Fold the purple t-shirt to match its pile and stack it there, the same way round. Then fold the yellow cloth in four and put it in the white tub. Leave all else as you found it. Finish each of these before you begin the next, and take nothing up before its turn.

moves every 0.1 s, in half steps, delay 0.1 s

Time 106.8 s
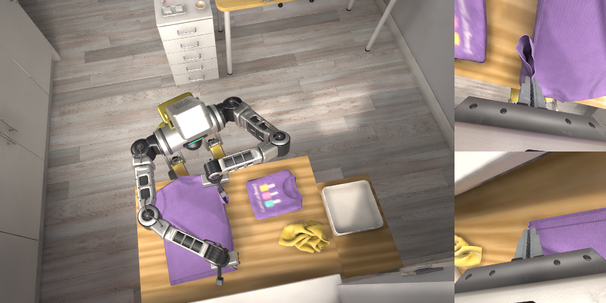C566 R489854273534593487407532481004e406802315 L470833356500600501402500479003e535783383

R486500497504498491500 L456502489
R486502497504498491500 L454506488
R486502497502500492500 L453508490
R486502497502500492500 L453512490500498500500
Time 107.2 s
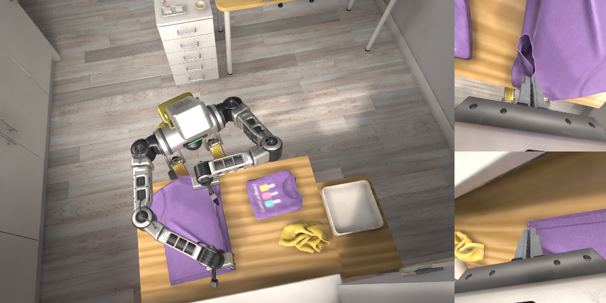C566 R486854273541591490410539481004e400804314 L458834354500600500402500478003e527783377

R486502497503498490500 L455514491
R486502497503498490500 L460514491
R487502498504500491500 L462514492
R490502497504498493500 L462518492
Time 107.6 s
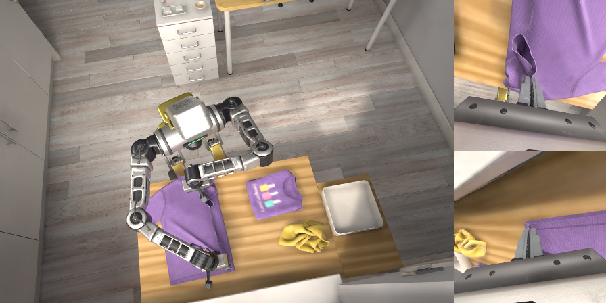C566 R483854272547588492413545481004e395806314 L450837352500600500403500478003e518784373

R488506496502498492500 L462520492
R487508498503500490500 L464524491500498500500
R487508498503500490500 L466526492
R492508498502498492500 L470528494
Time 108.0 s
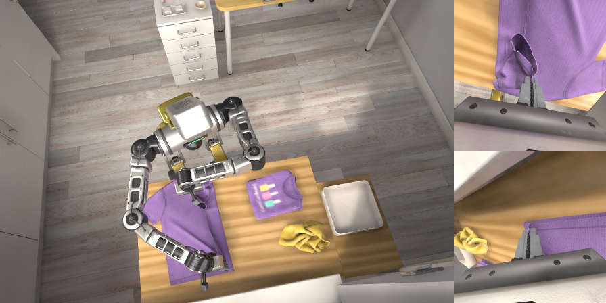C566 R480855272553584494416551482004e390809314 L441842350500600501403500477003e510787370

R494510499502498492500 L476528495
R494508499502498492500 L480528495497498501500
R494508499504500493500 L484528496
R496508498504500493500 L487526498e488506496
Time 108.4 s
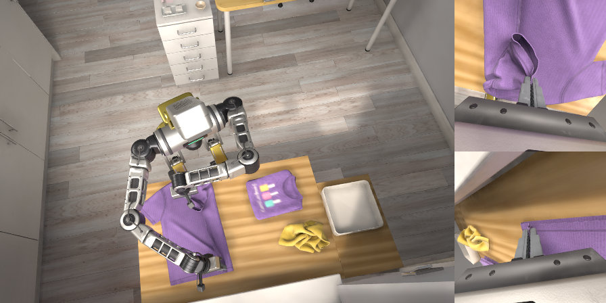C566 R479857271557582496419556481004e388811315 L437848349500600500403500476003e506790368

R496508498502498492500 L487524498
R496508498501498494500 L489522499
R498506499503500495500 L494522499
R500506500503500495500 L495520497
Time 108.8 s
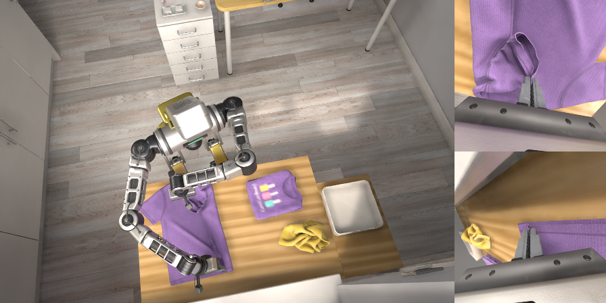C566 R478859271562578498423561482004e386813315 L434854348500600500403500476003e504791367

R497506501 L495520497500498500500
R498506499500500496500 L496516498
R500504500 L497512501
R500504500501500498500 L499510502
